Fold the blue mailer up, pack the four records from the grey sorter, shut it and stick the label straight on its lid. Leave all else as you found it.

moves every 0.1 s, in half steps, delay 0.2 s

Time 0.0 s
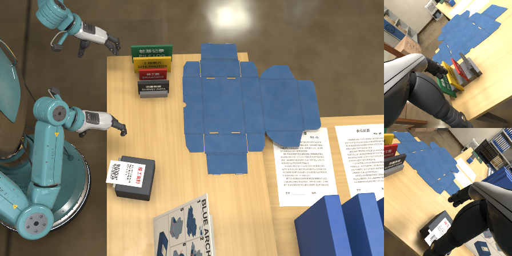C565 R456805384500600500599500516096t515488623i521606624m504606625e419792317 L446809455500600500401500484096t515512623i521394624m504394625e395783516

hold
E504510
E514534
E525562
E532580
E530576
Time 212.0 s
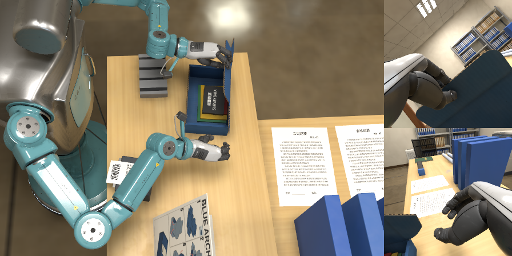C565 R542813382537571560584500446030t515524624i521569625m504570625e460789309 L547798441574567496433574502000t515457622i522445626m504445626e485805513

L500560500499500446500e466542499
L502554500499500450500e476534490
L502536500499500472500t502483493i498515494
L502514500500500498500
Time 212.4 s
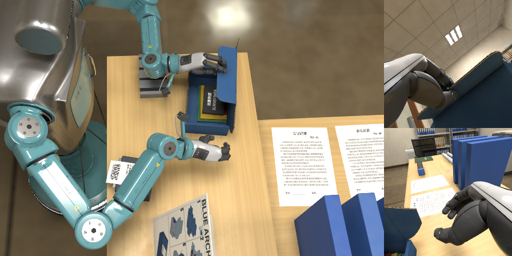C565 R543814382537571560584501446030t515524624i521569625m504570625e460789309 L546806441594533496467594501000t516458623i522445626m504445626e477815515

L502494500502500522500
L502484500503500536500t502482492m501508497
L502488500503500528500
hold
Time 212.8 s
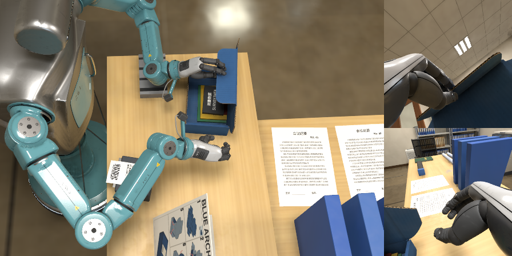C565 R543813382537571560584501446030t515524624i521569625m504570625e460789309 L546808441597526496474597501000t515460623i521446626m504445626e476817514

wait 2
Lt501490496i500507497m500503498
Lt500499500i500500501m500501500
Lt500501500i500499500m500499500
Lt500502500i499499500m500499500
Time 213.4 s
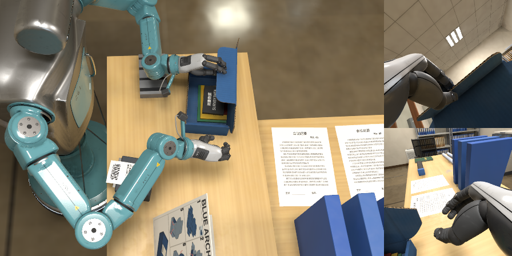C565 R543813382537571560584501446030t515524624i521569625m504570625e460789309 L545806441593537496463593501000t515460623i521446626m505445626e476815515

Lt500502500i500497500m500498500
Lt500503500i500497499m500497500
Lt500509500i500488498m500491499
Lt500514501i500482496m500486500
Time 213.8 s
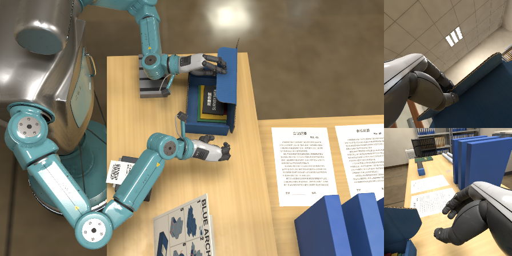C565 R543813382537571560584501446030t515524624i521569625m504570625e460789309 L545806441593537496463593501003t515462624i520445627m505443626e476815515

Lt500515501i501478496m500487499
L500504500i501483496m500487499
Li501497501m500491498
Li500505502
